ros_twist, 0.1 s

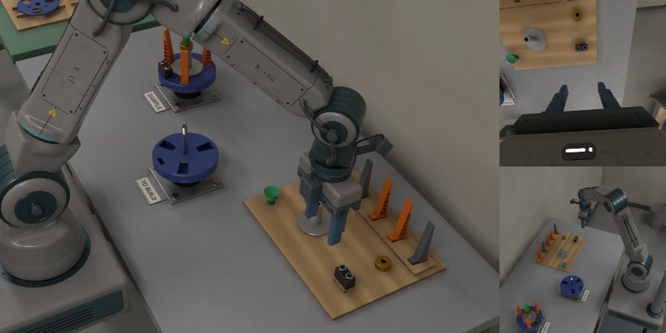R 467 -252 202, 0 0 -100, 0 -100 0, 58. Base. Camera -85 -939 1113, 38 64 -67, 88 -48 4

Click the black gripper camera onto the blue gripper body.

twist: {linear: {x: 0.149, y: -0.002, z: -0.211}, angular: {x: 0.00, y: 0.00, z: 0.00}}
gripper: {position: 0.058}
cmd_vel: {linear: {x: 0.000, y: 0.000}, angular: {z: 0.00}}
